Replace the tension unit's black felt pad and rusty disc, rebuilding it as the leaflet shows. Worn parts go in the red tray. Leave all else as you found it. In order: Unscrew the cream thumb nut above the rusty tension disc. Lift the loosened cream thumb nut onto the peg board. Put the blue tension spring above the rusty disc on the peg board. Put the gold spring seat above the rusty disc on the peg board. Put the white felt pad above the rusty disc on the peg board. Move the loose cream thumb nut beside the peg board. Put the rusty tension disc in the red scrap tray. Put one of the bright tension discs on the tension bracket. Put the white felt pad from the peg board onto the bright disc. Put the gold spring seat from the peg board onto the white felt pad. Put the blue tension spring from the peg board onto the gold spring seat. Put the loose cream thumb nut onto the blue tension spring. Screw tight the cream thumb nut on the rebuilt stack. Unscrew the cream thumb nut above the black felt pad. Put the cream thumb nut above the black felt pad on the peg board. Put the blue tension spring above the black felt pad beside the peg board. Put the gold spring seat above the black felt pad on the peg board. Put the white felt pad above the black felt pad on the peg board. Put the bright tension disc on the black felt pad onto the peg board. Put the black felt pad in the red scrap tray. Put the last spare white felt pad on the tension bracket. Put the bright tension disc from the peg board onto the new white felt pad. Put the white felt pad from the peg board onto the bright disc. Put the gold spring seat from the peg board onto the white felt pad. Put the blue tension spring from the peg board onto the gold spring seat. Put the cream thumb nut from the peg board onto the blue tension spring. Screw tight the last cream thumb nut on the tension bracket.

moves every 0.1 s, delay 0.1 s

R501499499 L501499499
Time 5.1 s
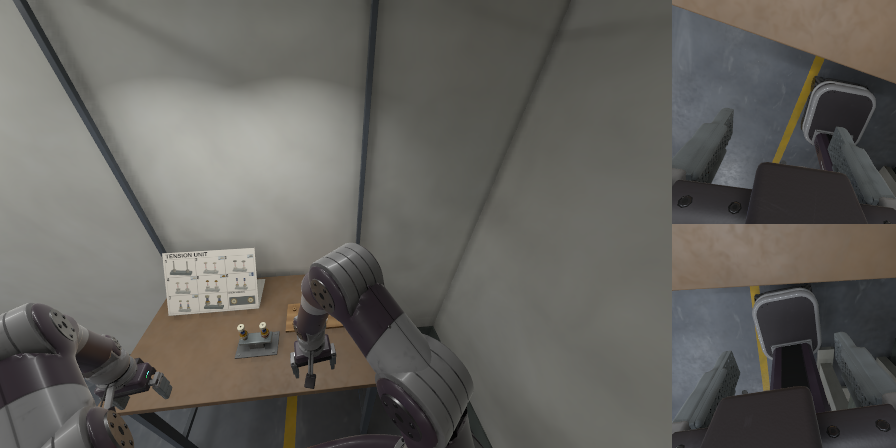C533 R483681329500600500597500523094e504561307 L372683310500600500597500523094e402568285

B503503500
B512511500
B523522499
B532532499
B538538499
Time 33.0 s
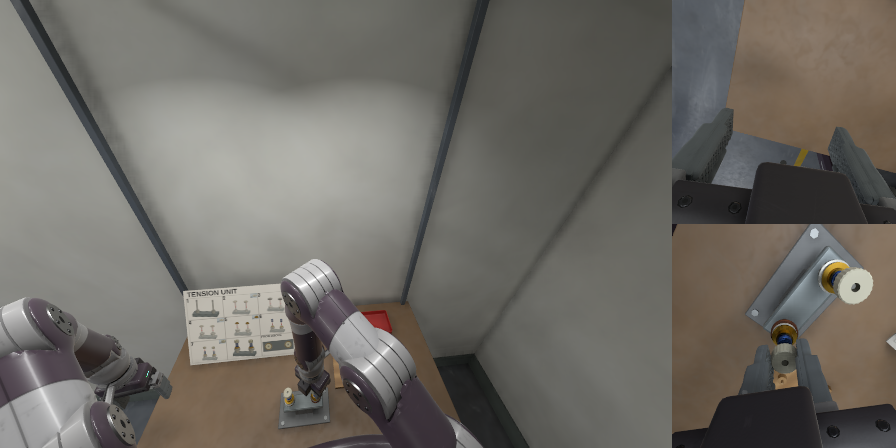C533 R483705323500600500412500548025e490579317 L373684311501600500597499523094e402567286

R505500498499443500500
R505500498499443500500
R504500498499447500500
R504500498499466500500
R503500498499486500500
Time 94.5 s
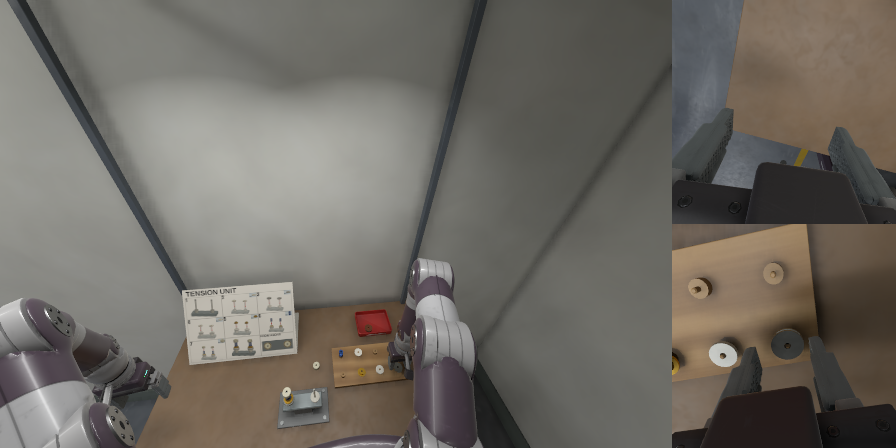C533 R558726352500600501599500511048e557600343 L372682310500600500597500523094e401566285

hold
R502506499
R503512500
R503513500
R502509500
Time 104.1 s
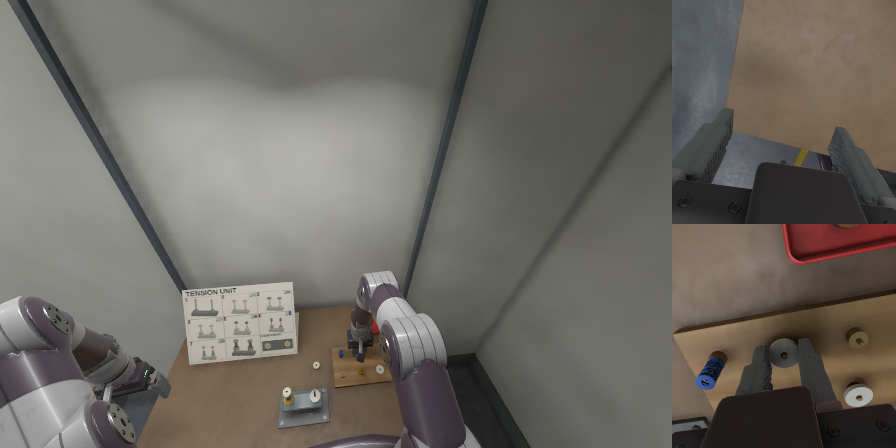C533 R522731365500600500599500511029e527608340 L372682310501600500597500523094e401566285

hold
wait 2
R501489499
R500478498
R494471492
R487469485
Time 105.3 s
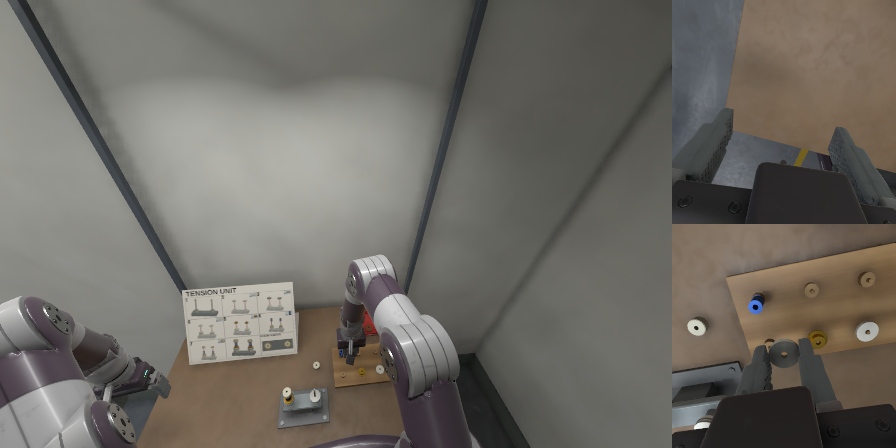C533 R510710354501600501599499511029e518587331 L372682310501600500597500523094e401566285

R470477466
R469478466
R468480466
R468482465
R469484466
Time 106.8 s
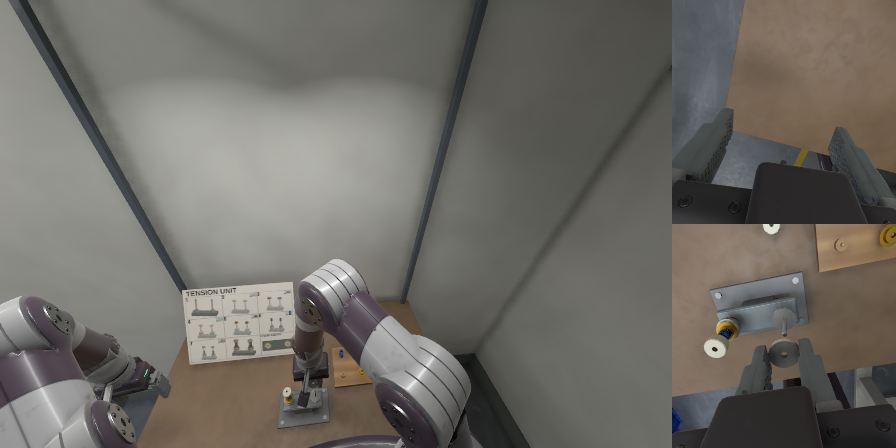C533 R482693324500600500599500511029e499570308 L372682311501600500597500523094e401566285

R502521498
R501518499
R501513499
R502509499
hold
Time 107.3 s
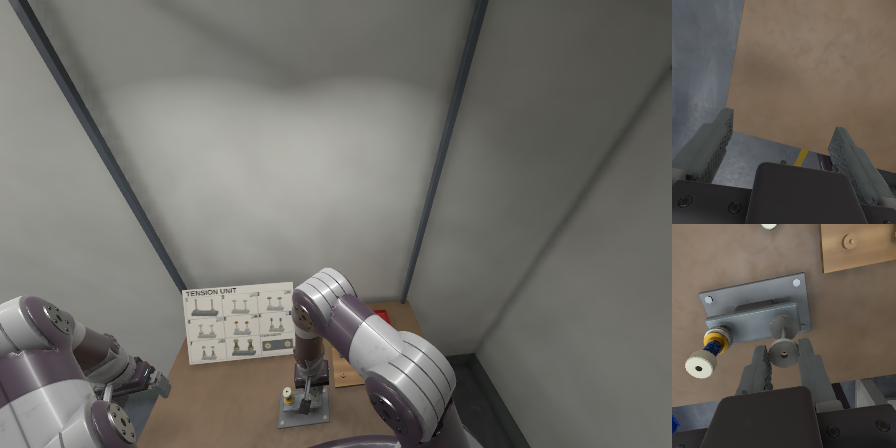C533 R482703323500600500599500511029e496578311 L372682310501600500597500523094e401566285

hold
hold
R501507499
R501515499
R501520499
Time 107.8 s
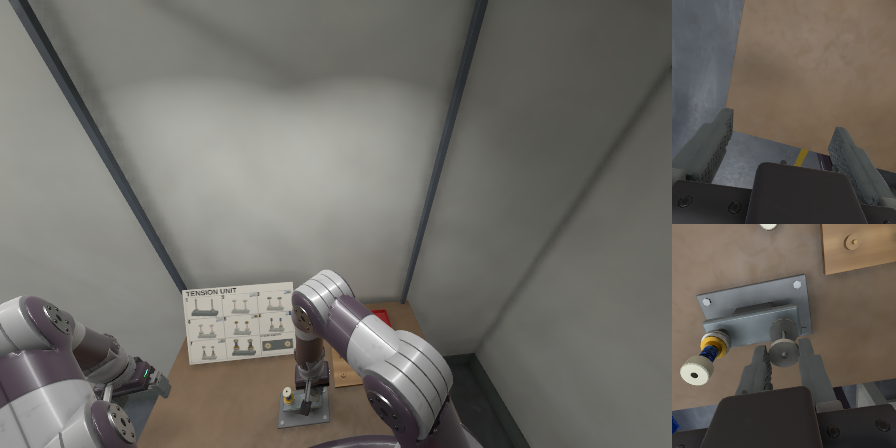C533 R482706323500600500599500511029e495580312 L372682310501600500597500523094e401566285

R501521499
R501517499
R501511499501500500514
R501505499501500500511
hold
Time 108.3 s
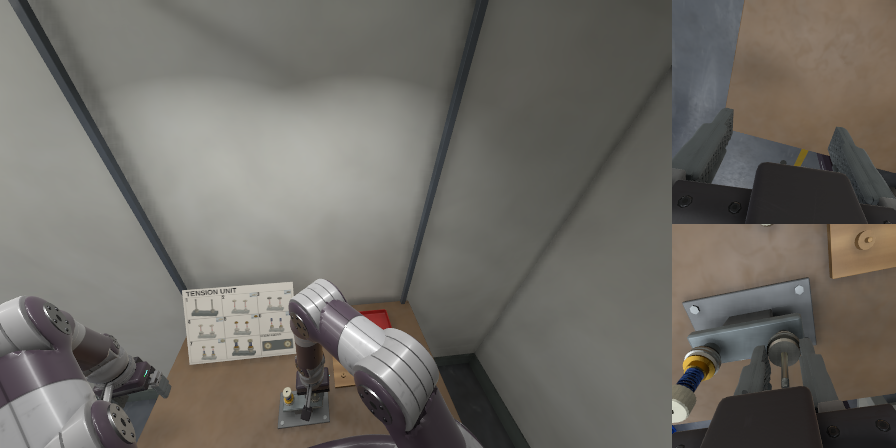C533 R482715323501600500599499511043e492589314 L372682310501600500597500523094e401566285

R501499499
hold
hold
hold
R501488499
R501476499
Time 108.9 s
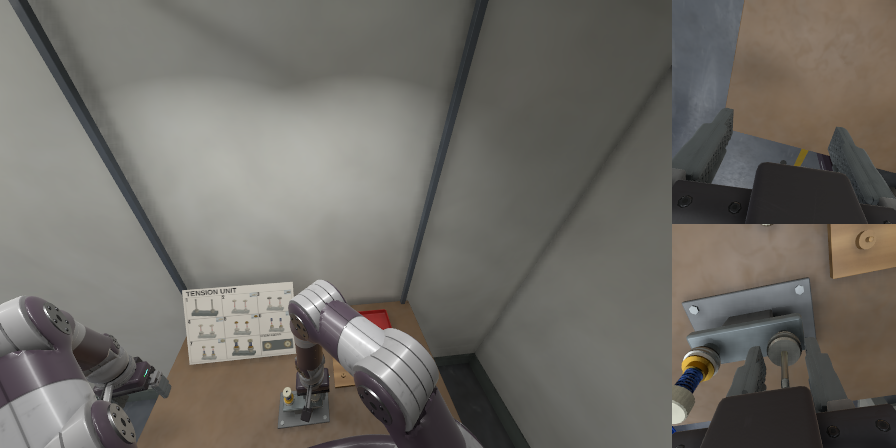C533 R482715323500600500599500511040e492589314 L372682310501600500597500523094e401566285

R501468500
R503465501
R516473508
R530485516499500500497
R538500522
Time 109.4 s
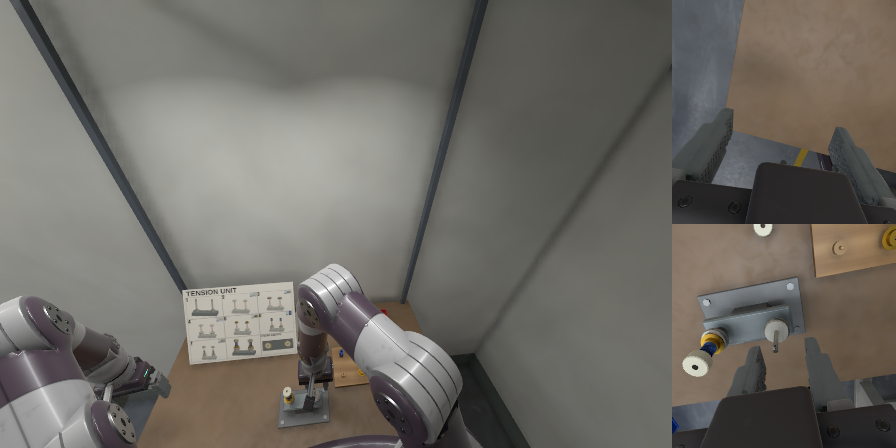C533 R486700326500600500599500511040e498576312 L372682311501600500597499523094e401566286

R542512524
R542520523
R541523522501500500497
R539527521
R538530519
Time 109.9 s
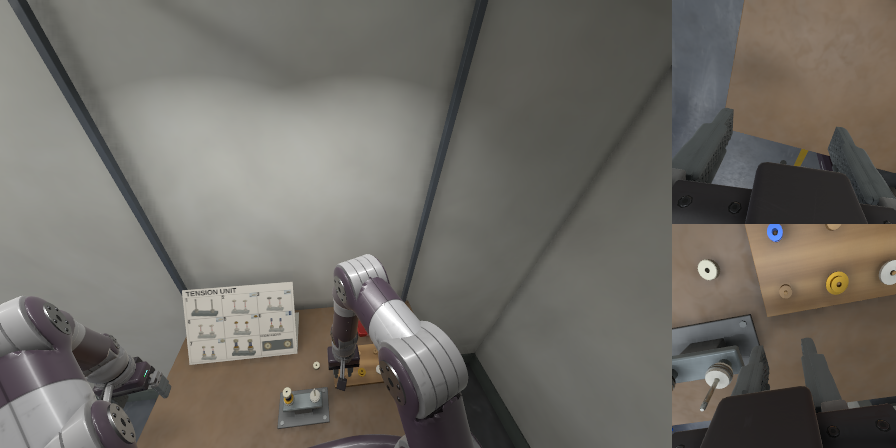C533 R507708338499600500599501511034e512581324 L372682310501600500597500523094e401566285

R536533518
R532534517
R525528514
R518520509
R510510504
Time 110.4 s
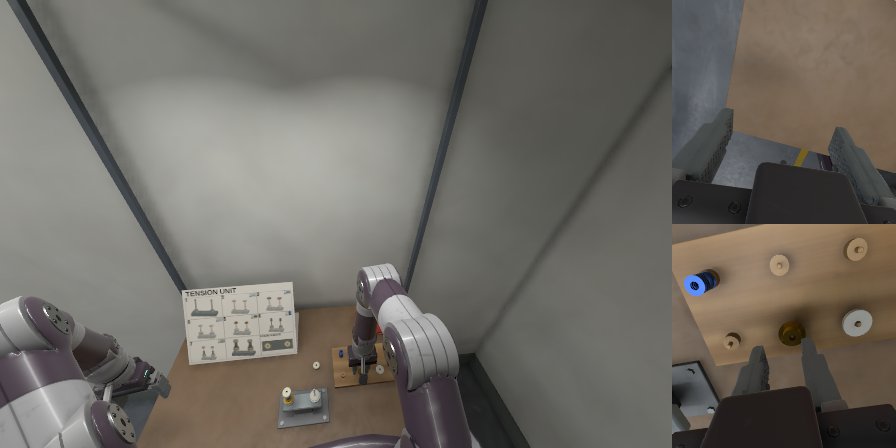C533 R522724347500600500599500511034e524597335 L372682310500600500597500523094e401566285

hold
hold
R500500499
hold
hold
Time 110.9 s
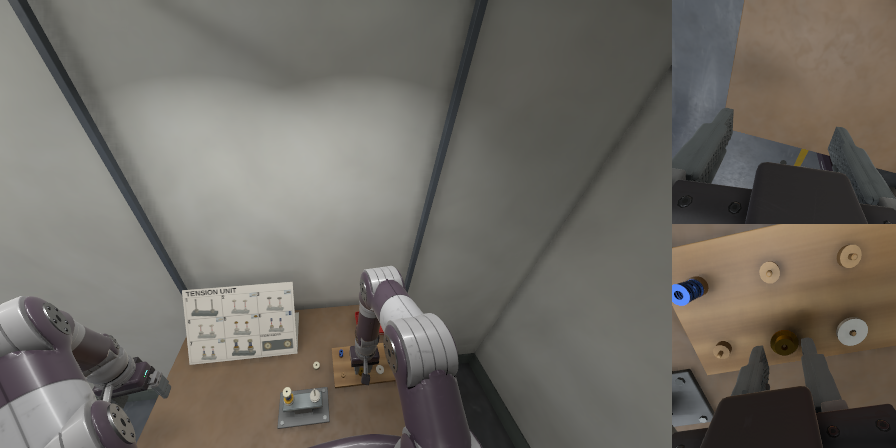C533 R523726348500600500599500511034e527600336 L372682310501600500597500523094e401566285

R501505499
R501509499
R500510499
R500507500500501500500e500509497 Le500500501
R501504499
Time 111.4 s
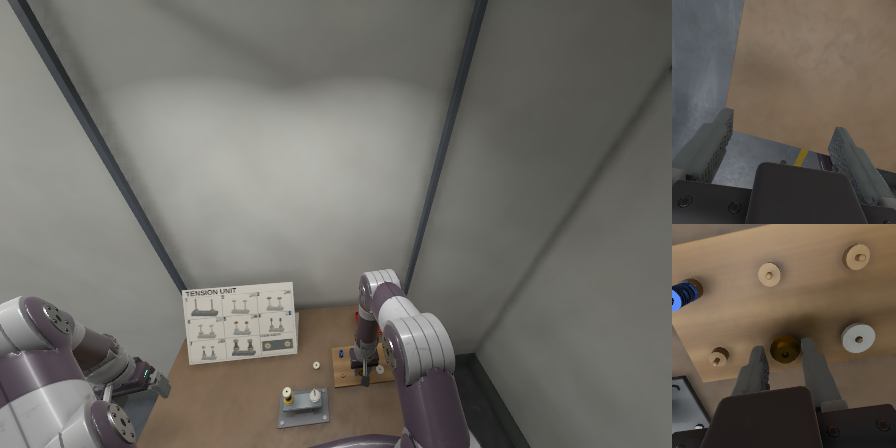C533 R523730348500600500599500511034e526603337 L372682310500600500597500523094e401566285

R501500499500500500500
R501499499
R501499500500500500479
hold
hold
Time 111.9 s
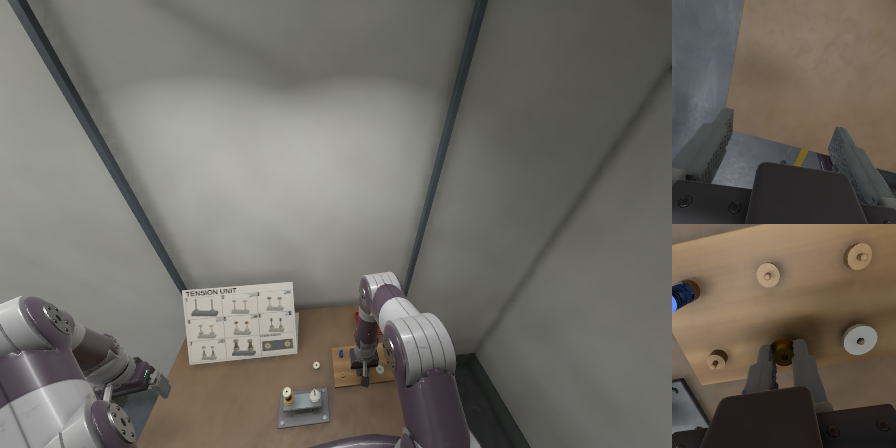C533 R523730348500600500599500511019e526605336 L372682310501600500597500523094e401566285

hold
R500499499500500500493
R500499499500500500504
R501499499
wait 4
R501489499
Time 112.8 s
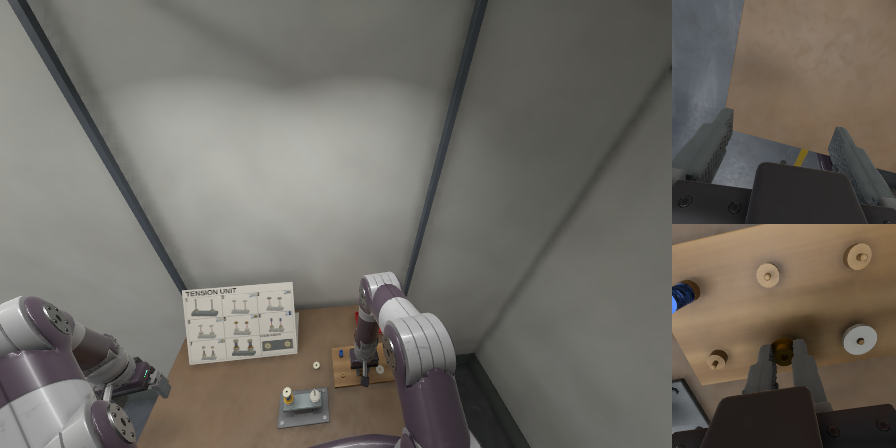C533 R523730348500600500599500511019e526605336 L372682310501600500597500523094e401566285

R499477498
R493469495
R484466490
R475466485
R469466480
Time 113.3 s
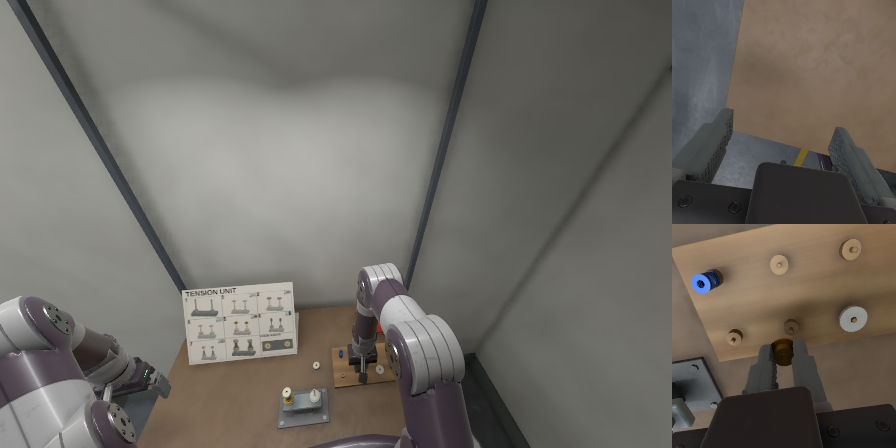C533 R520719346500600500599500511019e524593332 L372682310500600500597500523094e400566285

R465468478
R463470477
R462472477
R461473476
R460476475
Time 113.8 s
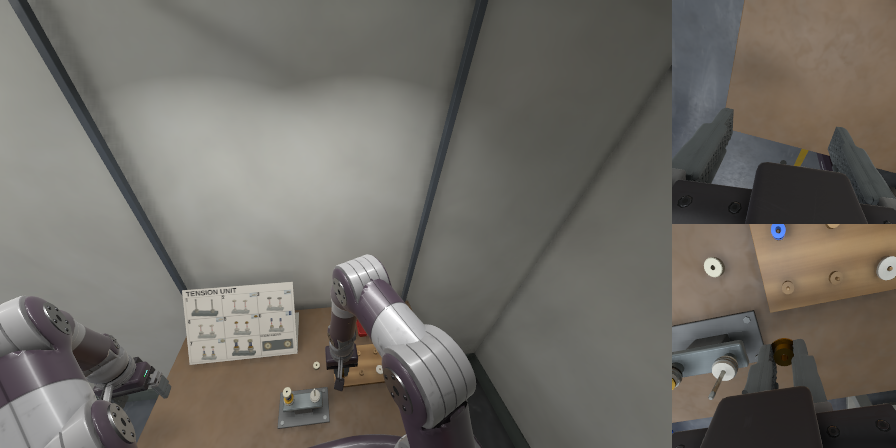C533 R501702335500600501599499511019e511577319 L372682310501600500597500523094e401566285

R461479476
R468485480
R477490485
R488495492
hold
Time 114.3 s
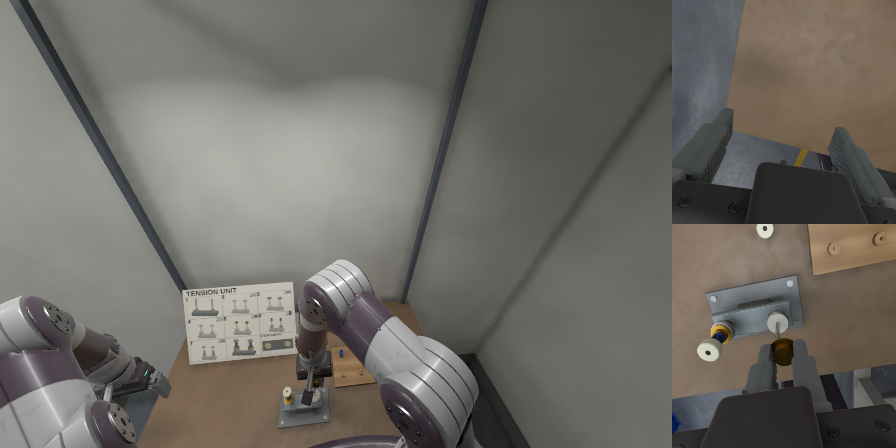C533 R483693324500600500599500511019e501570307 L372682311501600500597500523094e401566286

hold
hold
hold
hold
R501509499
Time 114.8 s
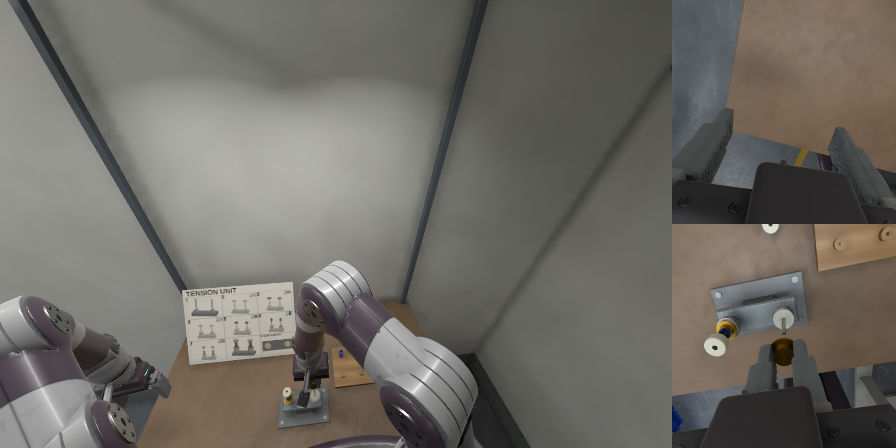C533 R482692323500600500599500511019e500570307 L372682310501600500597500523094e401566285

R502519499
R501522499501500500500
R501519499
R501514499
R502509499
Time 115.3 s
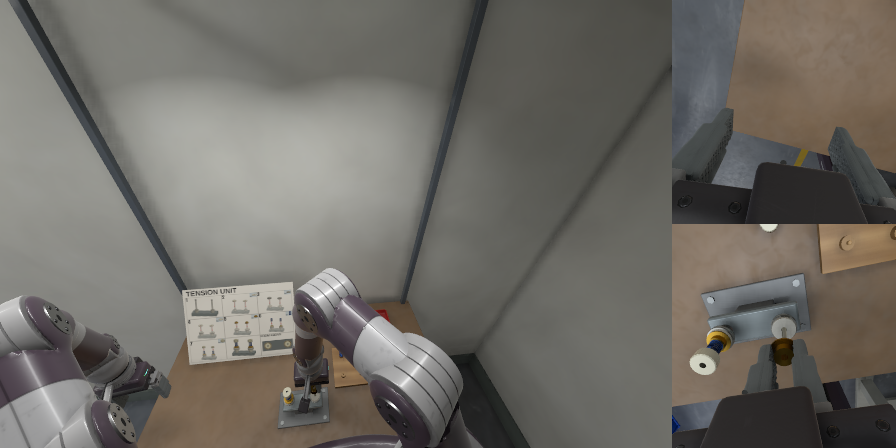C533 R482702323500600500599500511019e497577309 L372682310501600500597500523094e401566285

hold
hold
hold
R501511499
R501522499
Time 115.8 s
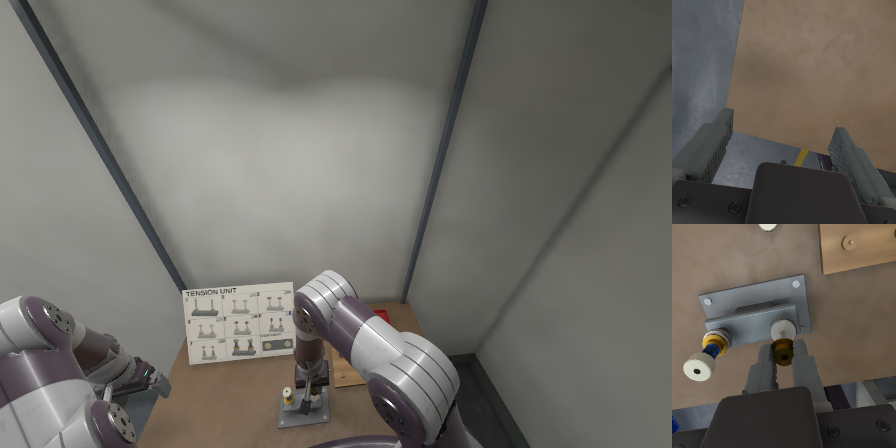C533 R482704323500600500599500511019e496579310 L372682311501600500597500523094e401566285

R501523499
R501518499500500501514
R501510499500500501511
R502503499
hold
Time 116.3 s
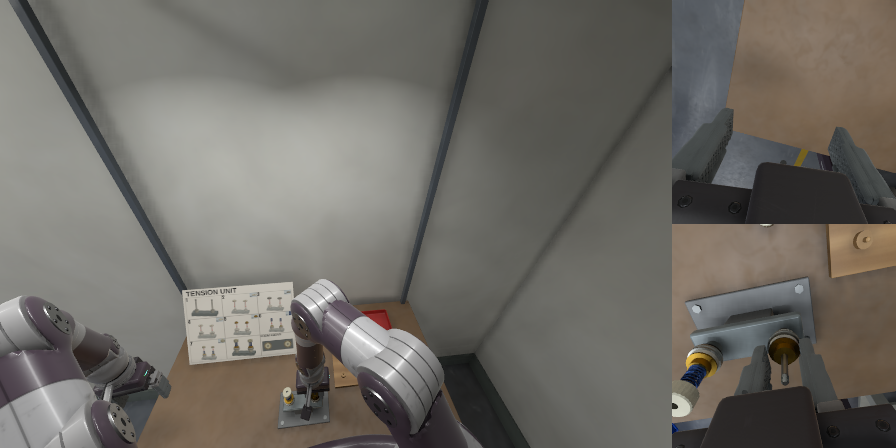C533 R482713323500600500599500511030e494588313 L372682310501600500597500523094e401566285

hold
hold
R501489499
R501479499
R501471499
R503469502
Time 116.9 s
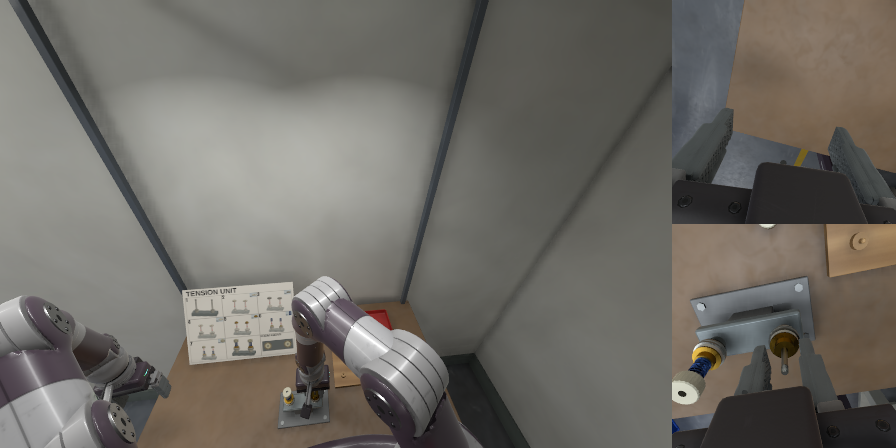C533 R482709323500600500599500511030e495584312 L372682310501600500597500523094e401566285

R510476516
R518488532
R524504542
R527516546
R527524545
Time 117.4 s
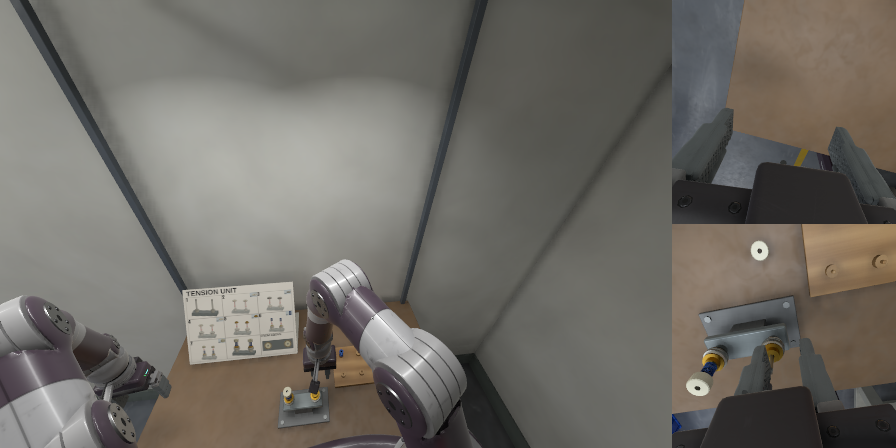C533 R488701335499600500599501511030e503578317 L372682311501600500597499523094e401566286

R526528543
R525532541
R523534538
R519529530
R514522521
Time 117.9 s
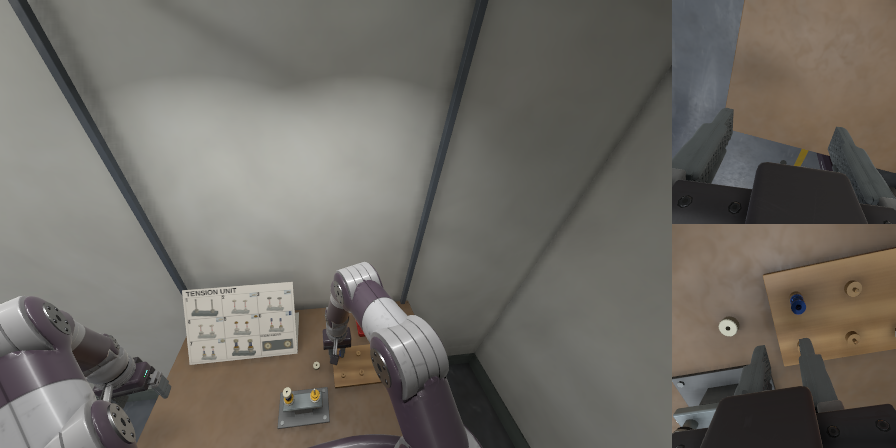C533 R501716358500600499599500511030e513595332 L372682310500600500597500523094e401566285

R508512510
hold
R501500500
hold
R501501500
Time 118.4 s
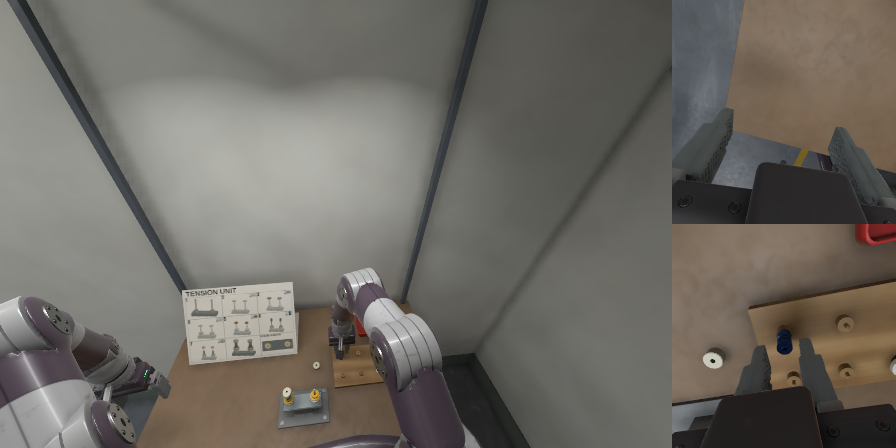C533 R504722363500600500599500511030e515602336 L372682310501600500597500523094e401566285

R501508500
R501515499
R501516499
R501511499
R501506499
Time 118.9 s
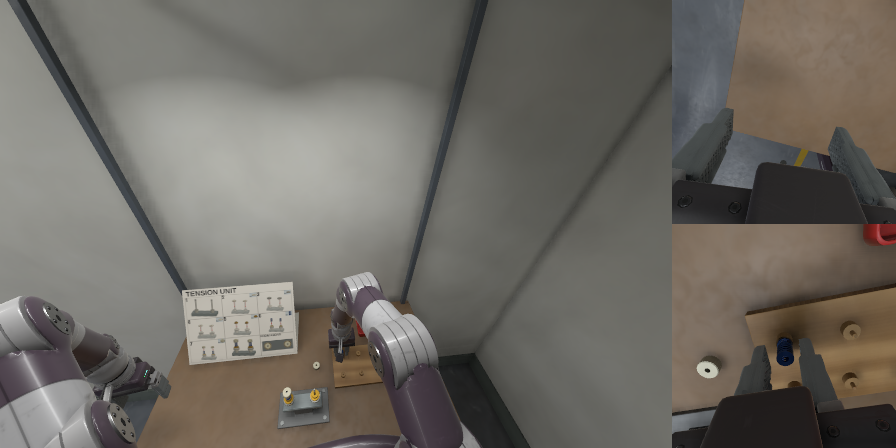C533 R504727363500600500599500511030e515607336 L372682310501600500597500523094e401566285

hold
hold
R501499500500500500479
hold
R501499499
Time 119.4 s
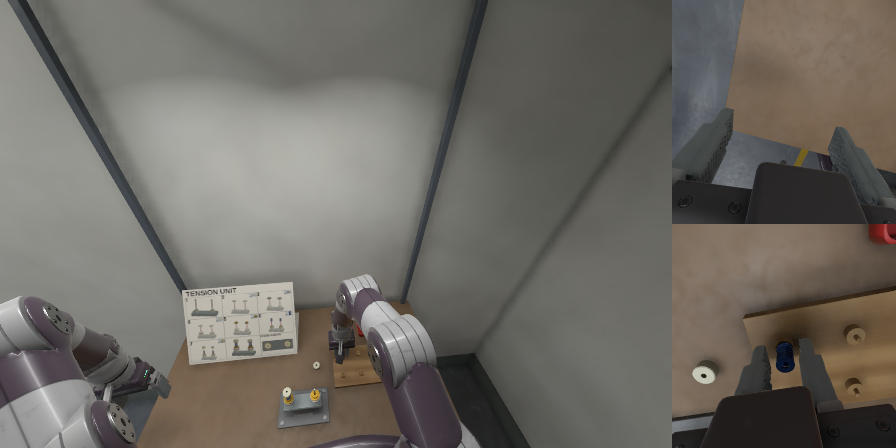C533 R504729363500600500599500511028e515608337 L372682310501600500597500523094e401566285

hold
hold
hold
R501488499
R501477498
R497470493
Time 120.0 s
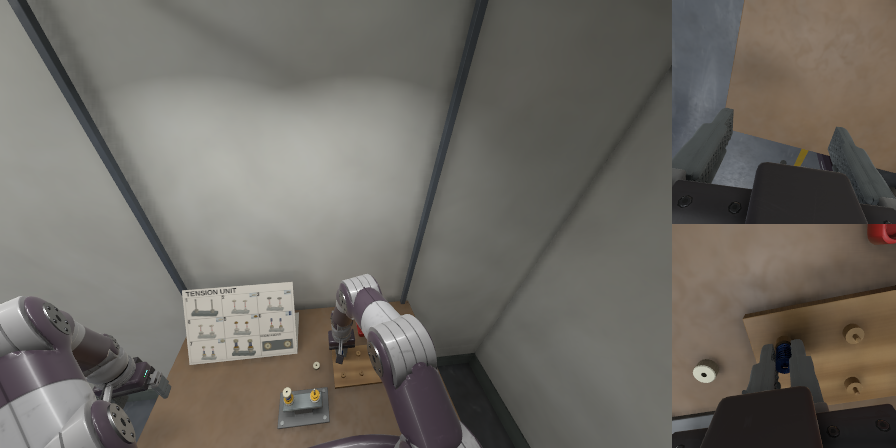C533 R504727363500600500599500511015e515607336 L372682310501600500597500523094e401566285

R493467485
R488466476
R484466469
R482468465
R481471463
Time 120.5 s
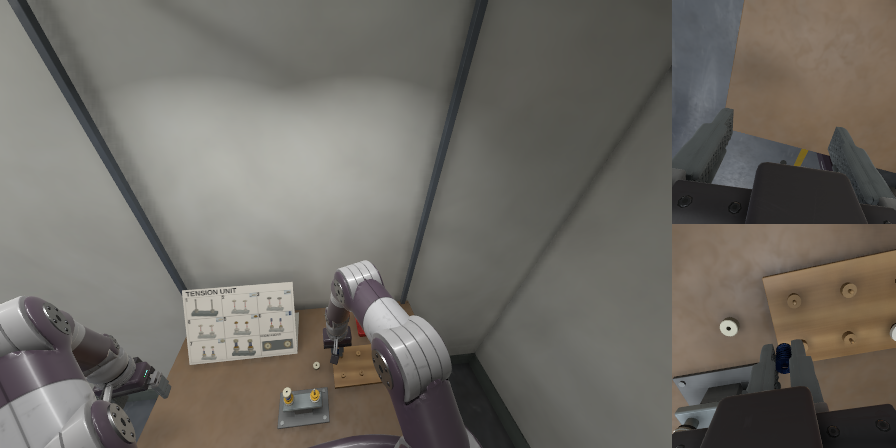C533 R499710354500600501599500511015e511589329 L372682310501600500597500523094e401566285

R480474461
R479476460
R479480459
R479485460
R483491467
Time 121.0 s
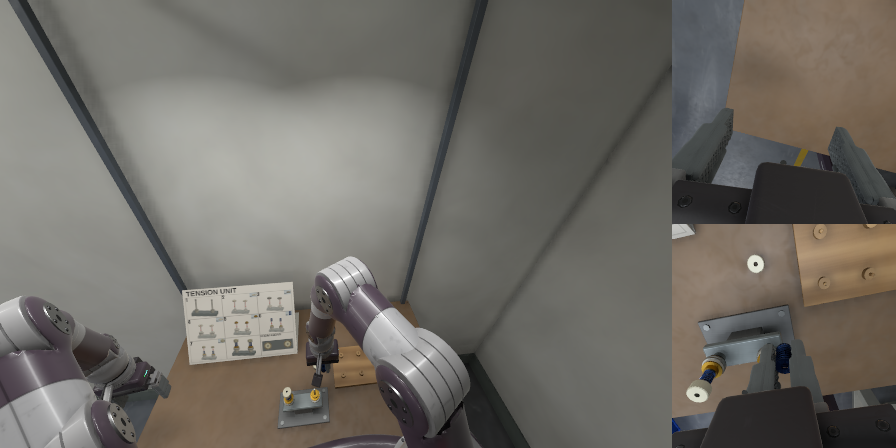C533 R488697334500600501599500511015e504575314 L372682310501600500597500523094e401566285

R488495476
R495498487
hold
R501500499
hold
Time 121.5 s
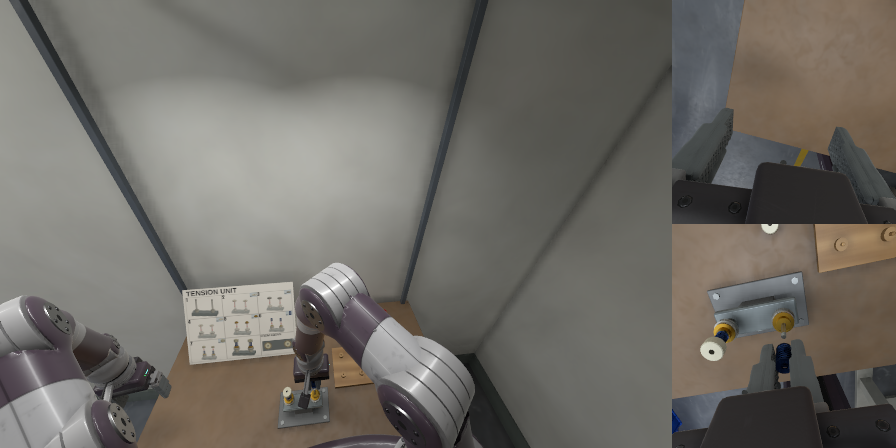C533 R482695324500600500599500511015e500572308 L372682311501600500597500523094e401566286

R501501499
R501507499
R501513499
R501514500
R501511500
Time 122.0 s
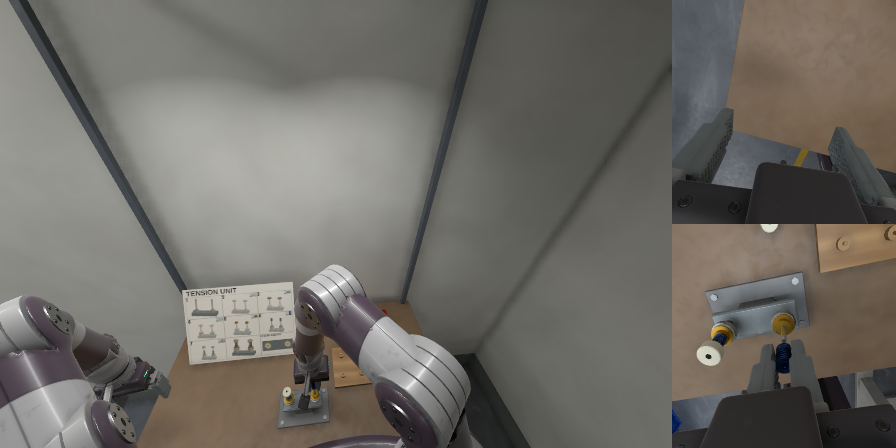C533 R482698324500600499599500511015e498575309 L372682311501600500597500523094e401566286

R502508499
R501506499
hold
hold
hold
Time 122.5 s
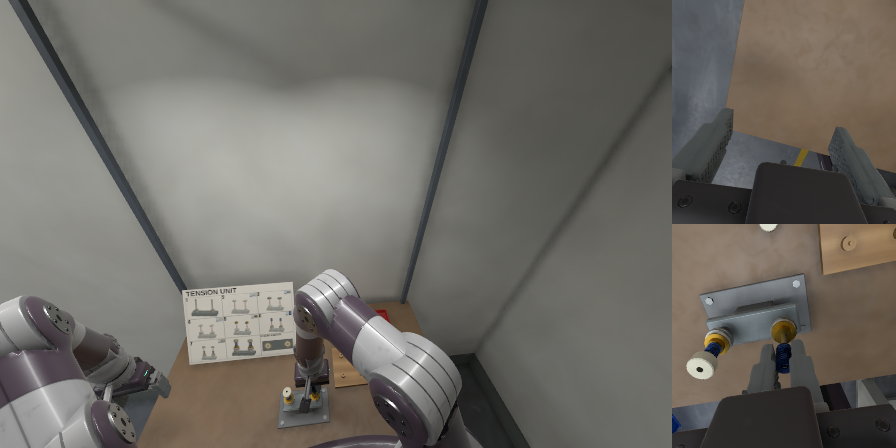C533 R482702324500600500599500511015e497578310 L372682310501600500597500523094e401566285

hold
R501509499
R501517499
R501518499
R501513499501500500515
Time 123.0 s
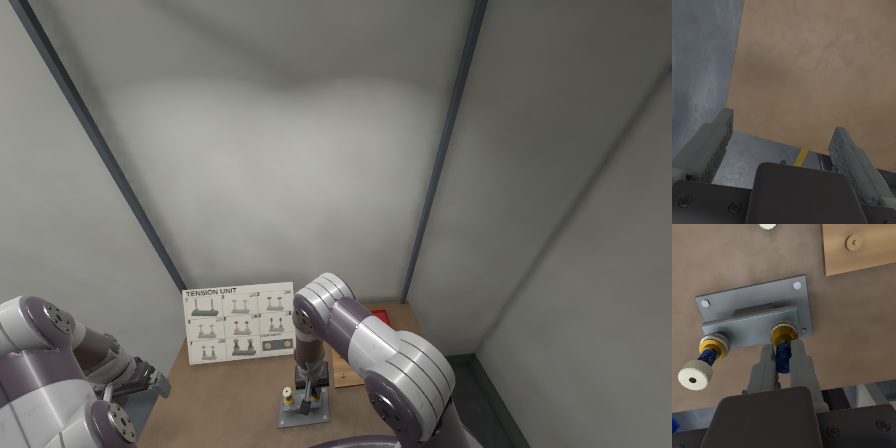C533 R482707324500600499599500511015e496582311 L372682311501600500597500523094e401566285

R502506499501500500511
R502501499
hold
hold
hold
R500482500
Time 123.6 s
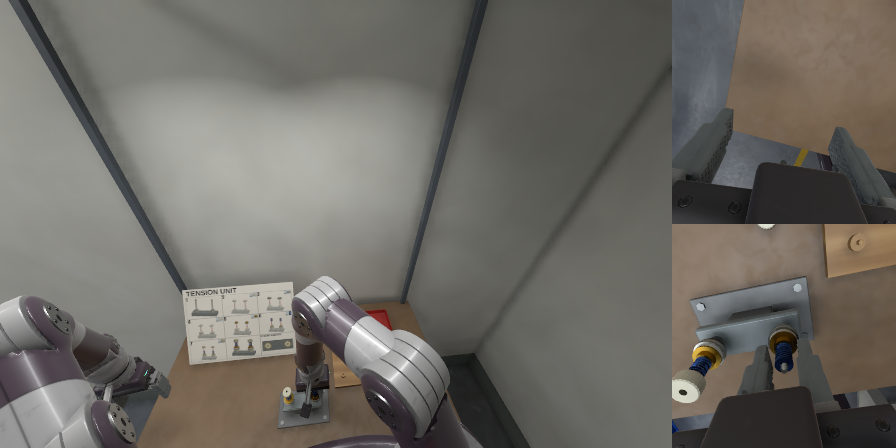C533 R482710324500600500599500511026e494585312 L372682310501600500597500523094e401566285

R500467502500498500500
R500468515500490500500
R500481530500480500505
R499502540499470500500
R498521542499463500505
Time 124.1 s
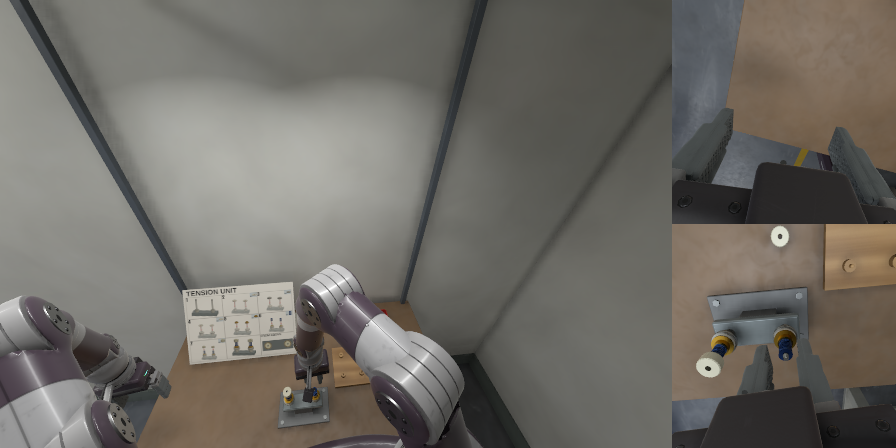C533 R481698331500600501597500525030e499576313 L372682311501600500597499523094e401566286

R498534538500460500500
R499540533501459500505
R500543527501459501500
R500543522501460501500
R501536516501466501500
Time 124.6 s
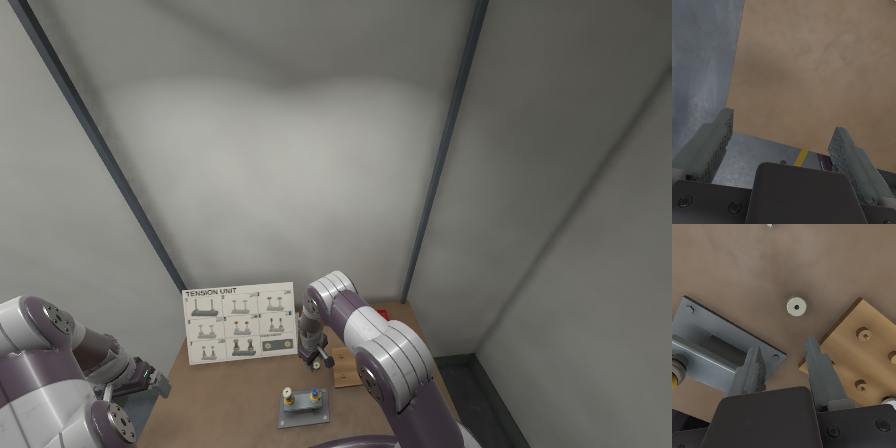C533 R480716349500600499556501583040e499596325 L372682310500600500597500523094e401566285

R501526510502473501500
R501514505502485501500
R500504501501495500500
hold
hold
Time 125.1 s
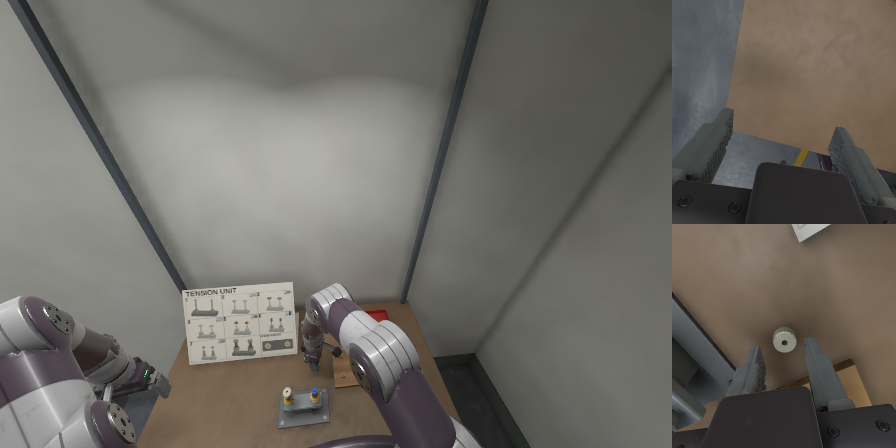C533 R480728354500600500519500598040e498609329 L372682310501600500597500523094e401566285

R501510499
R501519500
R501520500
R501515499
R502508499
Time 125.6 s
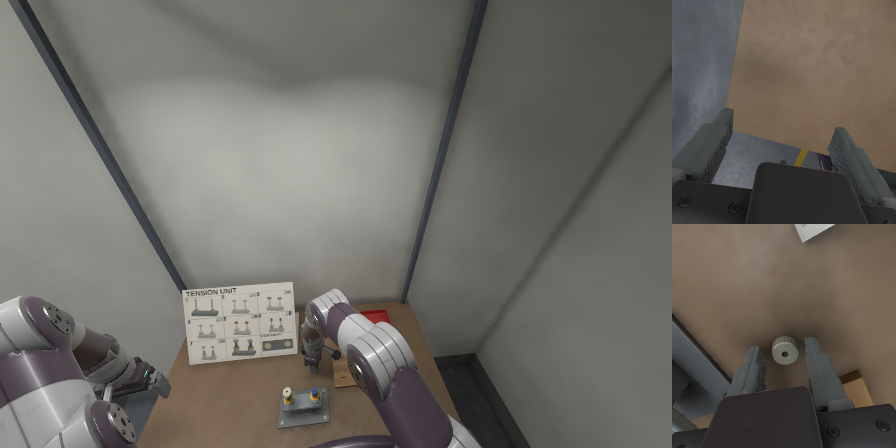C533 R480734355500600500519500598040e498615329 L372682310501600500597500523094e401566285

R501502499
hold
R501499499500500500479
hold
hold
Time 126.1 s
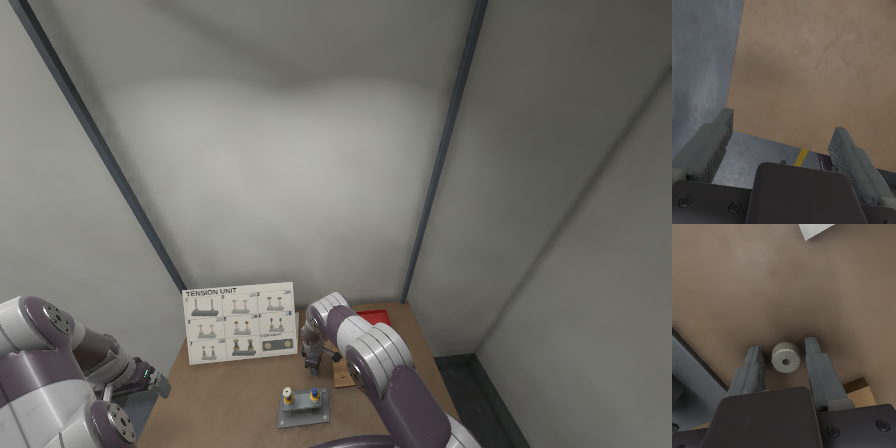C533 R480736355500600500519500598032e498617329 L372682310501600500597500523094e401566285

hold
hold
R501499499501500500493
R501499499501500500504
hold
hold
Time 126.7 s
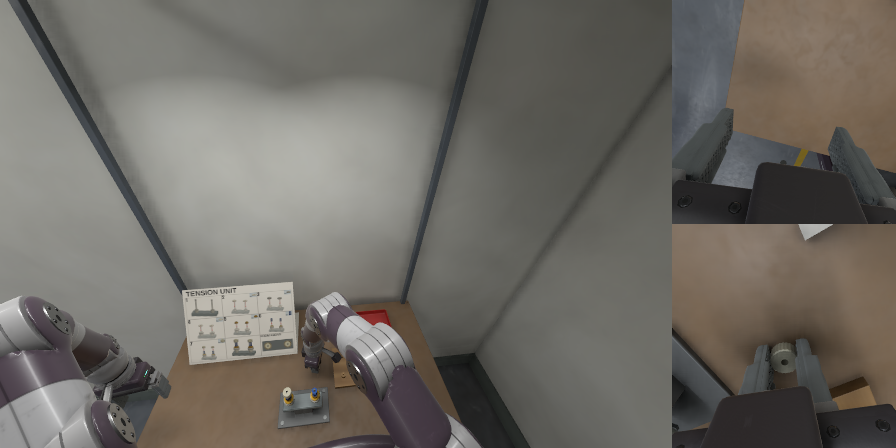C533 R480736355501600501520499598025e498617329 L372682310501600500597500523094e401566285

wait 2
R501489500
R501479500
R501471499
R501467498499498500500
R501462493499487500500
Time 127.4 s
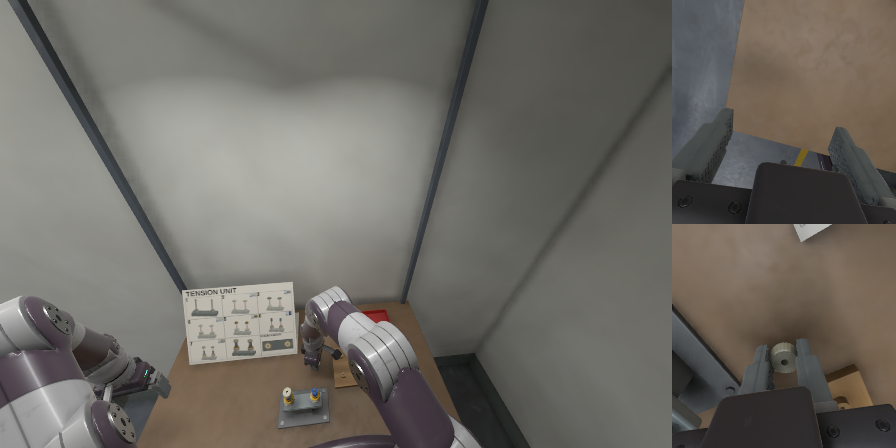C533 R480729354500600501520499598025e498610328 L372682310501600500597500523094e401566285

R502460485499474500500
R503460477499462500500
R503460472499453500500
R503462467499449500500
R504465463499448499500
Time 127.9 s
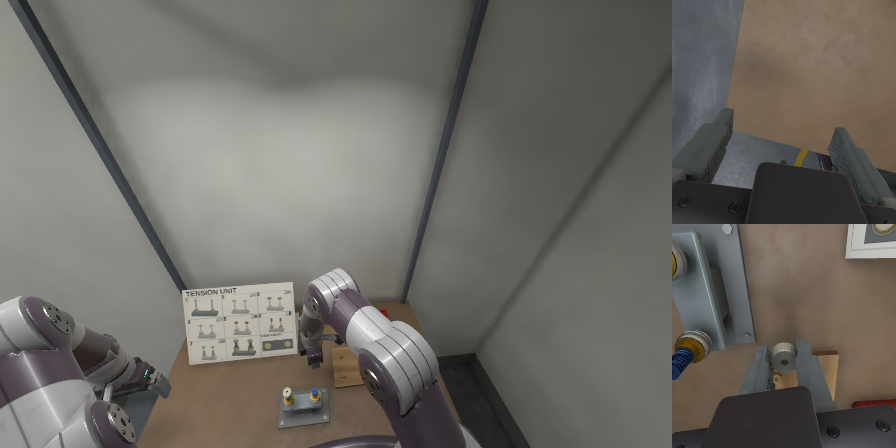C533 R480709346500600501467499595025e499588322 L372682310501600500597499523094e401566285

R504470461499448499500
R504475460499449500500
R503484466499456500500
R503492474499466500500
R502497486499481500500
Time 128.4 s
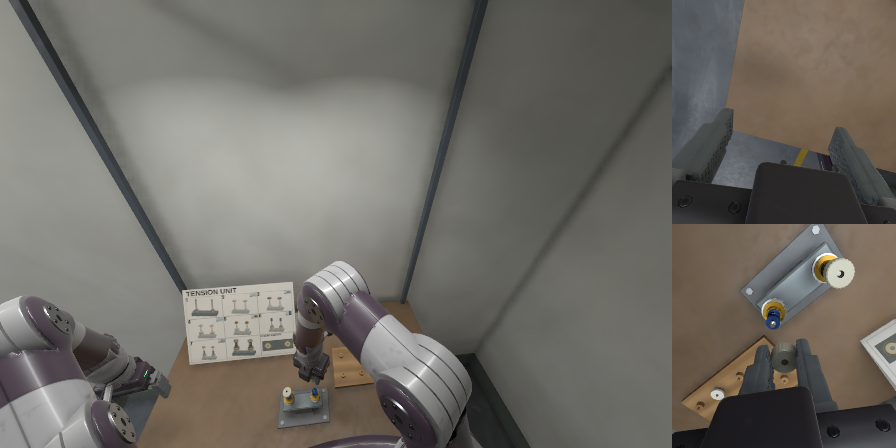C533 R482694327500600501406500533025e500572309 L372682311501600500597499523094e401566286

hold
R502500499500499500500
hold
R501499499500500500500
hold
